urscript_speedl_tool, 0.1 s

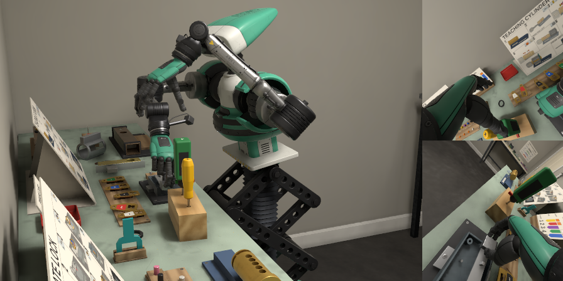R -140 521 1463, -10 100 -1, 35 2 -94, 24, tips 15 26 124, 23 65 126, 6 65 125, -11 43 55, -22 42 51. L -135 274 1338, 0 100 0, 94 0 34, 96, tips 15 12 123, 21 -106 124, 4 -106 125, -13 -107 122, -28 -104 102. Base. Camera 577, 0 26 97, 100 1 0

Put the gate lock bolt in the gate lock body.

speedl(in_tool([-0.007, 0.003, 0.007, 0.01, 0.18, 0.00]), a=5) # right
rq_move(229) # right
set_thumb([0.000, 0.000, 0.000]) # right
set_index([0.000, 0.000, 0.000]) # right
set_middle([0.000, 0.000, 0.000]) # right
set_ring([0.000, 0.000, 0.000]) # right
set_little([0.000, 0.000, 0.000]) # right
speedl(in_tool([0.000, 0.000, 0.000, 0.00, 0.00, 0.00]), a=5) # left
rq_move(0) # left
set_thumb([0.000, 0.000, 0.000]) # left
set_index([0.000, 0.000, 0.000]) # left
set_middle([0.000, 0.000, 0.000]) # left
set_ring([0.000, 0.000, 0.000]) # left
set_little([0.000, 0.000, 0.000]) # left
set_base([0.000, 0.000, 0.00])
